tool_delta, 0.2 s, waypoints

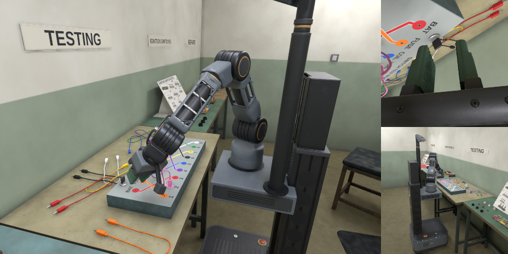R -162 397 635, -56 79 24, -68 -27 -68, 29. Base. Camera 532, 1 34 94, 100 -2 0

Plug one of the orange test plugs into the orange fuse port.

R511517518495489487500 B500500500
